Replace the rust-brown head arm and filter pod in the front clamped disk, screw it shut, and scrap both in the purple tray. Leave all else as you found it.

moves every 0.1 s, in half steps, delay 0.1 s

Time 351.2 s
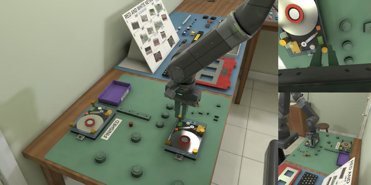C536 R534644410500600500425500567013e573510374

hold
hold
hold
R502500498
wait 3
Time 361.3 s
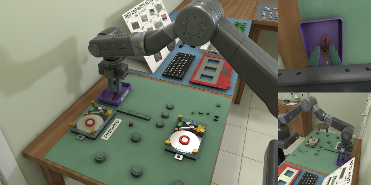C536 R473645456500600501592500460022e538552399

R505456486
R513460469
R523468443500498500500
R530476418500498500503
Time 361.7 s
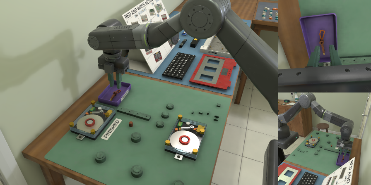C536 R475638449500600501592500460022e541543394

R535484404500498500503
R535494404
R535500404
R535502404498500500500
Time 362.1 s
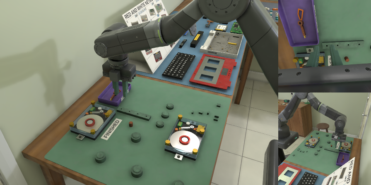C536 R481636432500600501592500461025e546533385

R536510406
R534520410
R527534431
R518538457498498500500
